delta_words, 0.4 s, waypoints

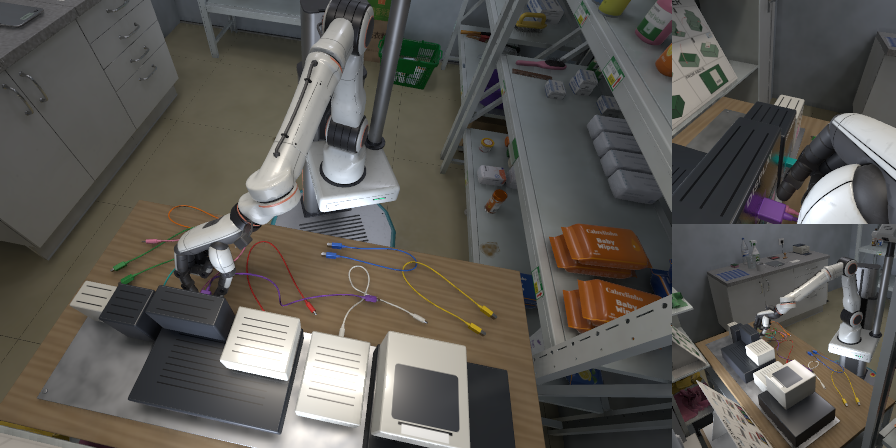R -248 695 289, -9 87 -48, -98 0 18, 18, tips 21 38 176, 21 94 178, 9 62 105, -14 57 94, -30 56 84. Base. Camera 810, 5 82 57, 100 -5 0

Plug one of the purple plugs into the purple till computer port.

R down 1 tipaway 0 close 9t500506500i500493500m500499499r500500500l500500500 B500500500
